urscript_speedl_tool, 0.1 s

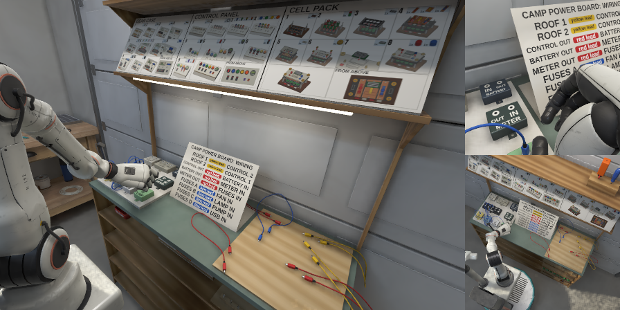R -386 544 863, -5 79 61, 98 -9 19, 9, tips 24 45 154, 25 89 157, 9 61 105, -14 58 93, -30 56 84. Base. Camera 662, 3 40 91, 100 -6 0

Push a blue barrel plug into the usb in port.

speedl(in_tool([0.072, 0.038, -0.052, -0.24, 0.19, -0.69]), a=5)
rq_move(238)
set_thumb([0.000, 0.000, 0.000])
set_index([0.000, 0.000, 0.000])
set_middle([0.000, 0.000, 0.000])
set_ring([0.000, 0.000, 0.000])
set_little([0.000, 0.000, 0.000])
set_base([0.000, 0.000, 0.00])
